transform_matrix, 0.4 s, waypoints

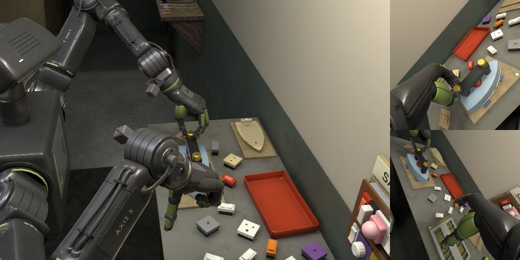R 376 -274 213, 0 1 -100, 82 57 0, 96, tips 15 -12 123, 23 106 124, 6 106 125, -10 40 66, -21 39 60. L 436 115 128, 0 0 -100, -96 28 0, 15, tips 15 -32 124, 24 -62 126, 6 -62 125, -10 -43 56, -22 -42 51. Base. Camera 271 -856 782, 15 82 -55, 99 -16 3
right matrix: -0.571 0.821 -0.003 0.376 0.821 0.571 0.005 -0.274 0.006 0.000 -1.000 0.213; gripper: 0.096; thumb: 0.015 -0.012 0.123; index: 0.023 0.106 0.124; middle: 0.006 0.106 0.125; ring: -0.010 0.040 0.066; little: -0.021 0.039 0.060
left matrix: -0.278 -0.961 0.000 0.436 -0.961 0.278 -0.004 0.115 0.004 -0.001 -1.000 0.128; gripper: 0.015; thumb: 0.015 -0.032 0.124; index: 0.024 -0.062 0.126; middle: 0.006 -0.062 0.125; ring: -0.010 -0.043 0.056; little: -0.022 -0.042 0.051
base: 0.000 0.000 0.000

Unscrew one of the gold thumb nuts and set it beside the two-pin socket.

right matrix: -0.571 0.821 -0.004 0.376 0.821 0.571 0.005 -0.274 0.006 0.000 -1.000 0.213; middle: 0.005 0.106 0.125; ring: -0.010 0.040 0.067
left matrix: 0.492 -0.871 0.003 0.437 -0.871 -0.492 -0.004 0.115 0.005 -0.001 -1.000 0.128; gripper: 0.000; thumb: 0.017 -0.048 0.120; index: 0.022 -0.052 0.122; middle: 0.005 -0.055 0.122; ring: -0.010 -0.044 0.055; little: -0.021 -0.042 0.051
